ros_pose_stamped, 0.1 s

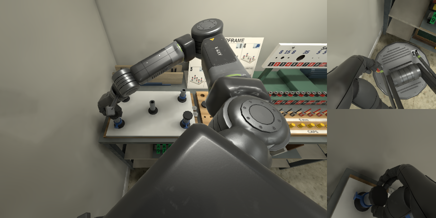R 420 -120 944, -1 -1 -100, 84 55 -1, 38, tips 14 19 124, 24 73 125, 6 72 125, -10 41 57, -21 40 51. L 101 145 789, -61 -35 -71, -75 -2 66, 96, tips 15 12 123, 21 -106 124, 4 -106 125, -13 -107 122, -28 -104 102. Base. Head -46 54. Camera 47 -53 1418, 40 -42 -81, -72 -69 1
right_pose: {position: {x: 0.4203, y: -0.1201, z: 0.9443}, orientation: {x: -0.476, y: -0.879, z: 0.004, w: 0.001}}
right_gripper: {position: 0.0380}
right_thumb: {thumb_x: 0.0142, thumb_y: 0.0195, thumb_z: 0.1242}
right_index: {index_x: 0.0238, index_y: 0.0725, index_z: 0.1251}
right_middle: {middle_x: 0.0060, middle_y: 0.0724, middle_z: 0.1253}
right_ring: {ring_x: -0.0096, ring_y: 0.0410, ring_z: 0.0570}
right_little: {little_x: -0.0213, little_y: 0.0403, little_z: 0.0514}
left_pose: {position: {x: 0.1007, y: 0.1451, z: 0.7893}, orientation: {x: 0.704, y: -0.600, z: -0.126, w: 0.359}}
left_gripper: {position: 0.0960}
left_thumb: {thumb_x: 0.0150, thumb_y: 0.0120, thumb_z: 0.1231}
left_index: {index_x: 0.0211, index_y: -0.1057, index_z: 0.1242}
left_middle: {middle_x: 0.0040, middle_y: -0.1062, middle_z: 0.1253}
left_ring: {ring_x: -0.0125, ring_y: -0.1069, ring_z: 0.1215}
left_little: {little_x: -0.0281, little_y: -0.1044, little_z: 0.1022}
base: {forward: 0.0000, left: 0.0000, turn_left: 0.000}
head: {pan: -0.803, tilt: 0.942}

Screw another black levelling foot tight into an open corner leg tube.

right_pose: {position: {x: 0.4218, y: -0.1197, z: 0.9441}, orientation: {x: -0.676, y: -0.737, z: 0.004, w: 0.000}}
right_gripper: {position: 0.0234}
right_thumb: {thumb_x: 0.0165, thumb_y: 0.0381, thumb_z: 0.1203}
right_index: {index_x: 0.0226, index_y: 0.0629, index_z: 0.1233}
right_middle: {middle_x: 0.0064, middle_y: 0.0627, middle_z: 0.1225}
right_ring: {ring_x: -0.0101, ring_y: 0.0415, ring_z: 0.0566}
right_little: {little_x: -0.0210, little_y: 0.0403, little_z: 0.0513}
left_pose: {position: {x: 0.1007, y: 0.1452, z: 0.7892}, orientation: {x: 0.704, y: -0.600, z: -0.125, w: 0.360}}
base: {forward: 0.0000, left: -0.0001, turn_left: 0.000}
head: {pan: -0.801, tilt: 0.939}
